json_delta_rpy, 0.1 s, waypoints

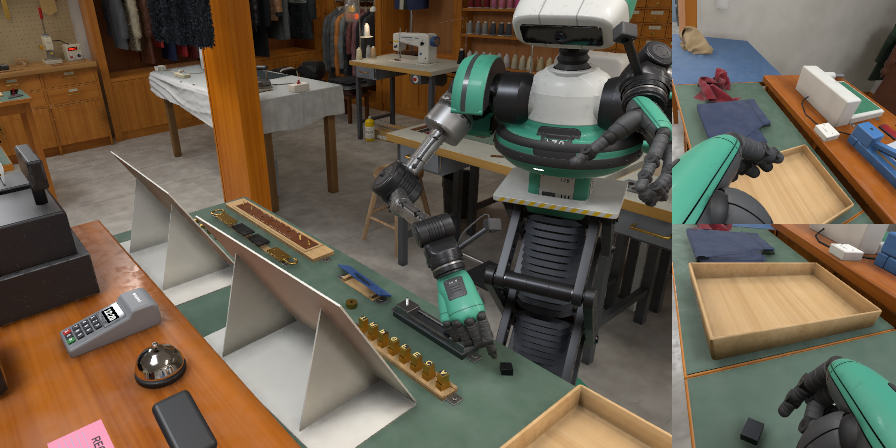R 547 7 896, -18 39 -90, 90 43 1, 21, tips 15 22 124, 15 72 126, 6 43 74, -10 40 66, -22 39 60. L 528 148 1226, 62 -47 -63, -58 -81 4, 96, tips 15 12 123, 21 -106 124, 4 -106 125, -13 -107 122, -28 -104 102. Camera 1339 214 1499, -76 -50 -42, -53 85 -5

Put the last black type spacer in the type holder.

{"right": {"position": {"x": -2.0, "y": 11.3, "z": -16.5}, "rotation": {"roll": 0.1, "pitch": -0.1, "yaw": -0.1}, "grip": 0.21, "thumb": {"thumb_x": -0.3, "thumb_y": 0.1, "thumb_z": -0.1}, "index": {"index_x": -0.1, "index_y": -0.3, "index_z": 0.0}, "middle": {"middle_x": -0.3, "middle_y": 0.3, "middle_z": -0.1}, "ring": {"ring_x": -0.1, "ring_y": 0.0, "ring_z": -0.3}, "little": {"little_x": 0.2, "little_y": 0.0, "little_z": 0.0}}, "left": {"position": {"x": -0.4, "y": 0.0, "z": 0.2}, "rotation": {"roll": -0.1, "pitch": 0.3, "yaw": 0.0}}}
